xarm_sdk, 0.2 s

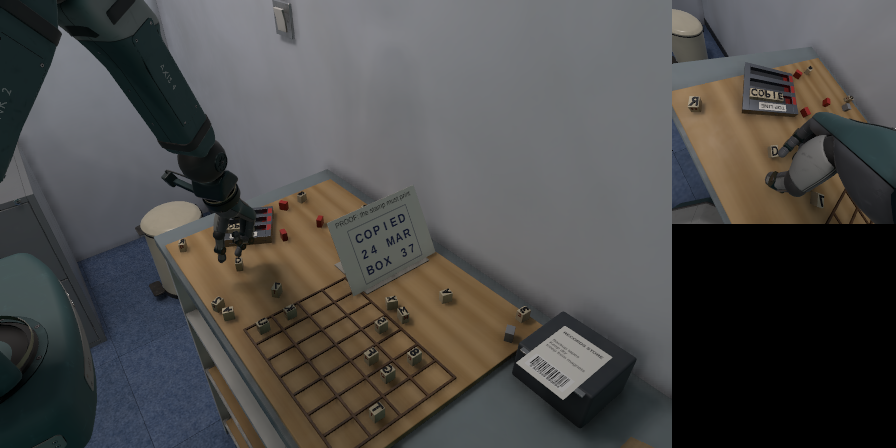R 424 265 70, -36 -5 -93, 88 33 -35, 15, tips 15 25 124, 16 68 125, 7 44 74. Base. Camera 207 -482 655, 43 69 -58, 82 -57 -6
arm.set_servo_cartesian([424.3, 264.9, 69.5, -159.4, -4.3, 108.8])
arm.set_gripper_position(135)
arm.move_thumb(15.2, 25.3, 124.4)
arm.move_index(15.6, 67.5, 125.3)
arm.move_middle(6.5, 43.7, 73.9)
base.move(0.0, 0.0, 0.0)

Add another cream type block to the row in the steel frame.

arm.set_servo_cartesian([429.9, 272.3, 69.2, -168.6, 2.8, 130.2])
arm.set_gripper_position(133)
arm.move_thumb(15.3, 25.4, 124.4)
arm.move_index(15.5, 67.5, 125.3)
arm.move_middle(6.5, 43.7, 74.0)
